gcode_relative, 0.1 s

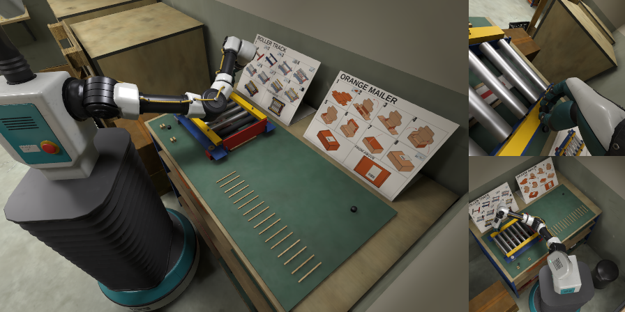R 471 -536 118, -1 0 -100, 67 74 -1, 9, tips 15 36 124, 24 60 125, 6 60 125, -10 43 56, -22 42 51. Base. Camera -590 -570 757, 69 2 -73, -3 -100 -6

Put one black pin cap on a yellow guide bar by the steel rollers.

G91 G1 X0.1 Y-0.1 Z-1.2 A0.0 B0.0 C0.0 S0.0
